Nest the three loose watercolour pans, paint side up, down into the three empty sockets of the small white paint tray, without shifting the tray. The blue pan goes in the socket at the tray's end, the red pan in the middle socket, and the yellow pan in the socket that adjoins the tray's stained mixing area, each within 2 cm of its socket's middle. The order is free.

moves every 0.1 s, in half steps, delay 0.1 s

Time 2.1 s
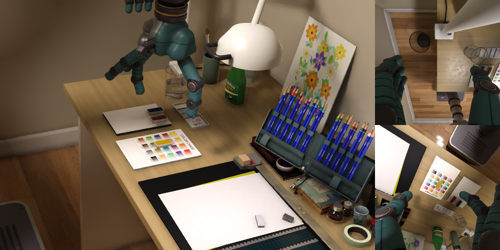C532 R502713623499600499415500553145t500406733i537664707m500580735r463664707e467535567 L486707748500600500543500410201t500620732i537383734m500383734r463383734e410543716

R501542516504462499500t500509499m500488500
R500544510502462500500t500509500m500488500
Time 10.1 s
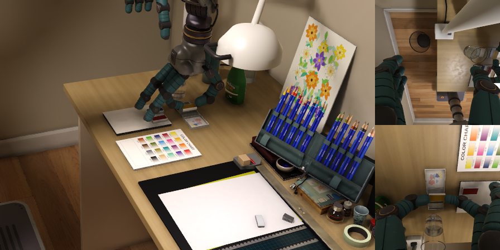C532 R522749675498600499410498457040t500463708i537653715m500532711r463653715e479593600 L486707749500600500543500410201t500620732i537383734m500383734r463383734e410543716

R507506497
R507508497
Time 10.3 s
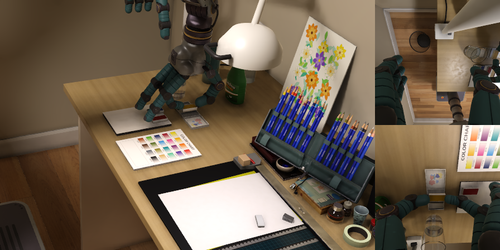C532 R522750675498600499410498457040t500463708i537653715m500532711r463653715e479593600 L486707749500600500543500410201t500620732i537383734m500383734r463383734e410543716

R505510495
R501508496502500500500
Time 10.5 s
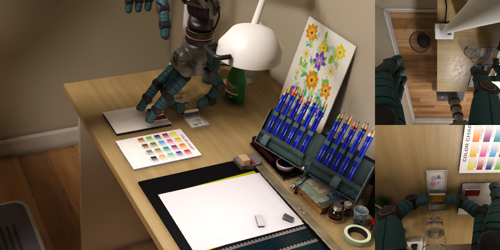C532 R523751674498600499410497457040t500463708i537653715m500532711r463653715e479595600 L486707749500600500543500410201t500620732i537383734m500383734r463383734e410543716

R500506498
R500504500
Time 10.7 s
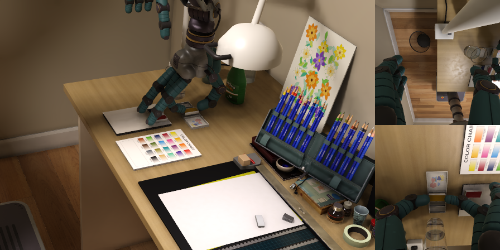C532 R524752674497600499410497457040t500463708i537653715m500532711r463653715e480596600 L486707749500600500543500410201t500620732i537383734m500383734r463383734e410543716

R498506500
R498504498
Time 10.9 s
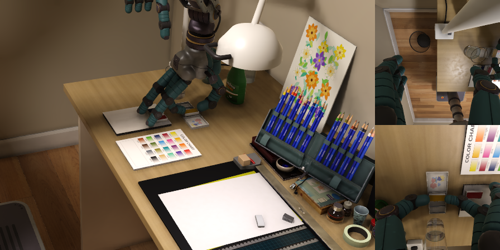C532 R524753674497600499410497457040t500463708i537653715m500532711r463653715e480597600 L486707749500600500543500410201t500620732i537383734m500383734r463383734e410543716

R498504498m500498499
Rt500501500m500499500
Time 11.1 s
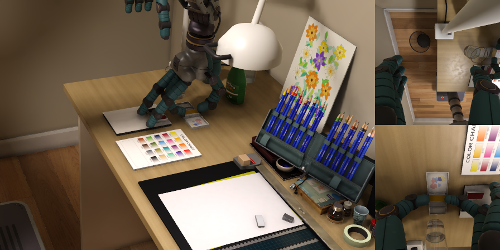C532 R524754674497600499410497457040t500463708i537653715m500532711r463653715e479598600 L486707749500600500543500410201t500620732i537383734m500383734r463383734e410543716

Rt500499500m500501500
Rt500498500m500502500
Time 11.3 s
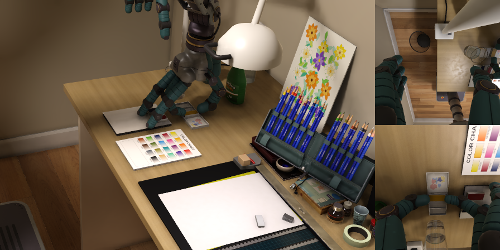C532 R524755674498600499410498457040t500463708i537653715m500532711r463653715e479598600 L486707749500600500543500410201t500620732i537383734m500383734r463383734e410543716

Rt500497500m500503500
Rt500497500i500504497m500504500r500504497
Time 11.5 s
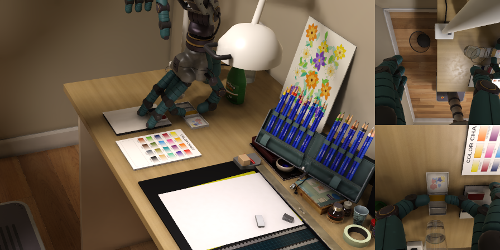C532 R524755674498600499410498457041t500463708i537653715m500533711r463653715e479598600 L486707749500600500543500410201t500620732i537383734m500383734r463383734e410543716

Ri500508494r500508494
Ri500509493r500509493
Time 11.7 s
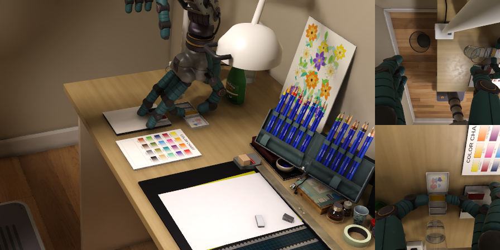C532 R524755674498600499410498457046t500461708i537655714m500535711r463655714e479598600 L486707749500600500543500410201t500620732i537383734m500383734r463383734e410543716

Ri500507495r500507495
Ri500504497r500504497
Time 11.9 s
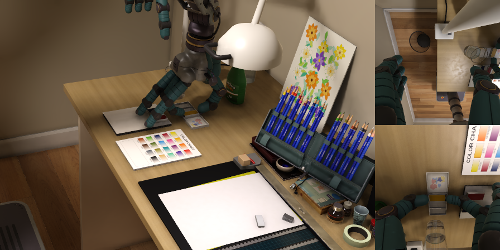C532 R524755674498600499410498457047t500461708i537660710m500536711r463660710e479598600 L486707749500600500543500410201t500620732i537383734m500383734r463383734e410543716

Ri500502498r500502498
hold
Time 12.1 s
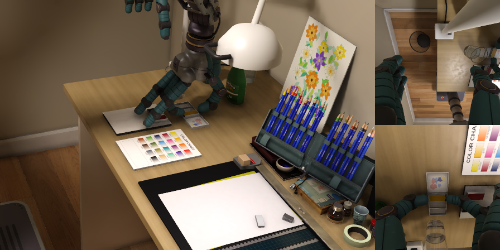C532 R524755674498600499410498457048t500460708i537664707m500537711r463664707e479598600 L486707749500600500543500410201t500620732i537383734m500383734r463383734e410543716

hold
R498486498r500505495
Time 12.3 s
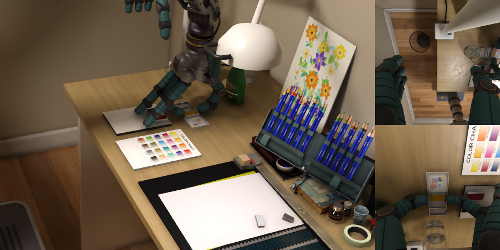C532 R524755674498600499410498457048t500460708i537663707m500537711r463660711e479598600 L486707749500600500543500410201t500620732i537383734m500383734r463383734e410543716

R498476498r500506494
R495466497
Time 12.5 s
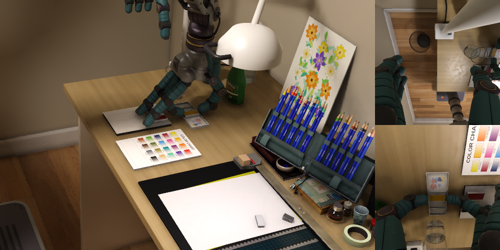C532 R524754674498600499410498457048t500460708i537664707m500537711r463659711e479597600 L486707749500600500543500410201t500620732i537383734m500383734r463383734e410543716

R489460494r500506494
R473454485
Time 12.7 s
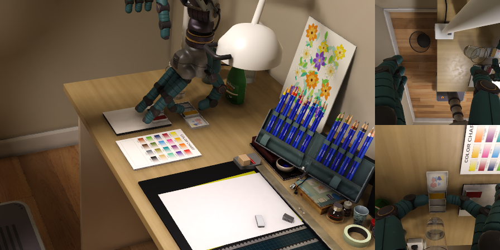C532 R524751674498600500410498457048t500460708i537664707m500537711r463659711e480594599 L486707749500600500543500410201t500620732i537383734m500383734r463383734e410543716

R457452476
R441464468498498502500e503460473
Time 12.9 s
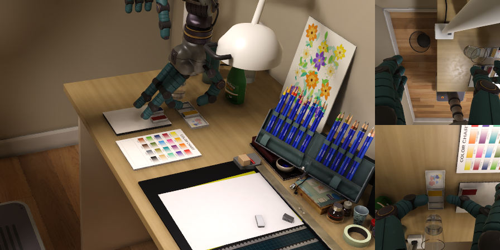C532 R521747673498600500410499457048t500460708i537664707m500537711r463659711e480589597 L486707749500600500543500410201t500620732i537383734m500383734r463383734e410543716

R432480462
R427500461
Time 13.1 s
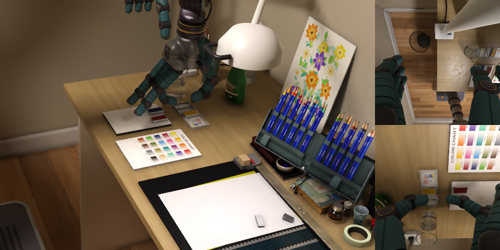C532 R516742670499600500410499456048t500460708i537664707m500537711r463659711e480582594 L486707749500600500543500410201t500620732i537383734m500383734r463383734e410543716

R434508464
R446516472
